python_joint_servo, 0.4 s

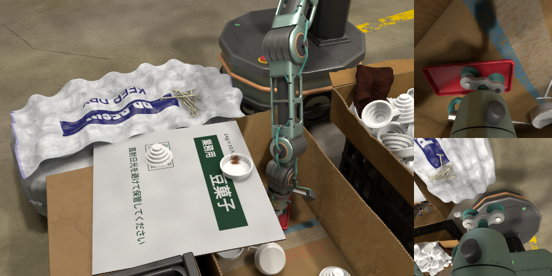R joints 134 -5 68 109 50 -34 27, 383 62 523, 0 0 -100, 0 -100 0, 40. L joints 55 44 1 45 -22 -18 -81, 307 640 4, -2 0 -100, 76 66 -2, 0. Torso joints 161. Camera 706 1392 997, -19 -75 -63, -96 27 -3
right.servo_j([2.345, -0.093, 1.182, 1.897, 0.871, -0.585, 0.477])
right.gripper.move(0.040)
left.servo_j([0.956, 0.759, 0.025, 0.794, -0.390, -0.307, -1.412])
left.gripper.move(0.000)
torso.move(0.161)

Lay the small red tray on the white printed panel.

left.servo_j([1.048, 0.769, -0.033, 0.903, -0.385, -0.271, -1.440])
